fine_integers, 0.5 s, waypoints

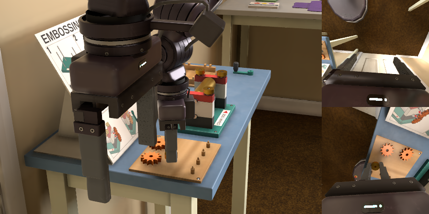R 519 49 45, 0 0 -100, 41 -91 0, 23. L 433 421 242, 0 0 -100, 0 100 0, 110. Base. Camera 239 812 484, 34 -86 -39, -93 -35 -2
51857,4929,4496,30709,6517,30,2297,43314,42083,24208,-13,-31397,39,11000,0,0,0

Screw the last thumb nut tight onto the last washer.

53703,-5385,10914,27490,15168,72,1513,43311,42028,24235,-10,-31410,17,11000,4,-2,1
